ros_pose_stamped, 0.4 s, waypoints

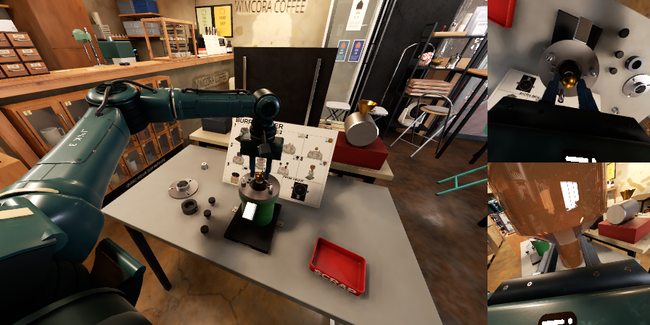R 553 -301 276, 41 91 1, 91 -41 0, 42. L 495 198 201, 0 0 -100, -23 97 0, 34. Base. Head 29 35. Camera 107 42 531, 72 39 -57, 48 -88 0
right_pose: {position: {x: 0.5528, y: -0.3012, z: 0.2757}, orientation: {x: -0.590, y: -0.382, z: -0.597, w: 0.387}}
right_gripper: {position: 0.0417}
left_pose: {position: {x: 0.4947, y: 0.1984, z: 0.2013}, orientation: {x: 0.114, y: -0.993, z: -0.001, w: 0.001}}
left_gripper: {position: 0.0336}
base: {forward: 0.0000, left: 0.0000, turn_left: 0.000}
head: {pan: 0.501, tilt: 0.606}

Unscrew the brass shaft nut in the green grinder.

right_pose: {position: {x: 0.5526, y: -0.3012, z: 0.2762}, orientation: {x: -0.590, y: -0.382, z: -0.597, w: 0.387}}
right_gripper: {position: 0.0318}
left_pose: {position: {x: 0.4947, y: 0.1978, z: 0.2018}, orientation: {x: -0.139, y: -0.990, z: -0.002, w: 0.000}}
left_gripper: {position: 0.0163}
head: {pan: 0.499, tilt: 0.605}
